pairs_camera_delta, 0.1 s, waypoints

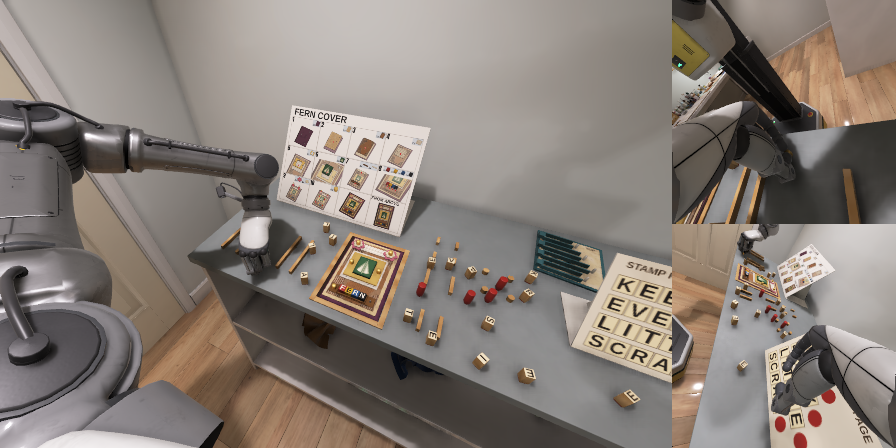R 570 198 358, 0 75 66, -57 -54 62, 9, tips 17 33 122, 18 69 124, 7 47 80, -11 43 71. L -198 108 677, 0 76 65, -9 -65 75, 0, tips 18 -42 123, 19 -62 124, 7 -47 74, -11 -44 66. Base. Head 26 41. Camera 540, 0 -75 -66

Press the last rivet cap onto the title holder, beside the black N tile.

R: position x=+0 y=+0 z=+0 rotation rx=+0.1 ry=+0.5 rz=+0.4 grip=+1 thumb thumb_x=+0 thumb_y=+0 thumb_z=+0 index index_x=+0 index_y=-1 index_z=+0 middle middle_x=+0 middle_y=+1 middle_z=-1 ring ring_x=+0 ring_y=+1 ring_z=-1 | L: position x=+0 y=-13 z=-11 rotation rx=+0.2 ry=-0.1 rz=+0.2 thumb thumb_x=+0 thumb_y=-5 thumb_z=-2 index index_x=+0 index_y=+3 index_z=-1 middle middle_x=+0 middle_y=+0 middle_z=-1 ring ring_x=+0 ring_y=-1 ring_z=-1 | base forward=+0 left=+0 turn_left=+0.0 | head pan=-0.7 tilt=+0.0
